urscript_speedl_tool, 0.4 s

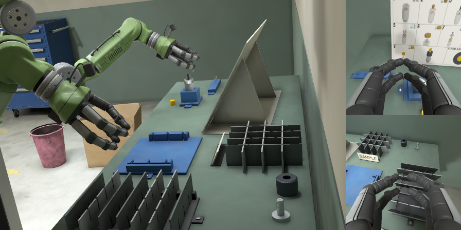R -151 301 808, 71 71 -2, -2 0 -100, 17, tips 18 -16 146, 18 17 146, -18 17 146, -18 -17 146. L 35 325 1544, 82 53 -23, -27 0 -96, 0, tips 18 6 146, 18 -6 146, -18 -7 146, -18 9 146. Base. Camera 469, -4 32 95, 99 12 0

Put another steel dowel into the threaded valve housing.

speedl(in_tool([0.000, 0.001, 0.000, 0.00, 0.00, 0.00]), a=5) # right
rq_move(220) # right
set_thumb([0.000, 0.000, 0.000]) # right
set_index([0.000, 0.000, 0.000]) # right
set_middle([0.000, 0.000, 0.000]) # right
set_ring([0.000, 0.000, 0.000]) # right
speedl(in_tool([-0.028, 0.091, -0.029, -0.27, 0.00, 0.17]), a=5) # left
rq_move(255) # left
set_thumb([0.000, 0.000, 0.000]) # left
set_index([0.000, -0.003, 0.002]) # left
set_middle([0.000, 0.000, 0.000]) # left
set_ring([0.000, 0.000, 0.000]) # left
set_base([0.000, 0.000, 0.000])
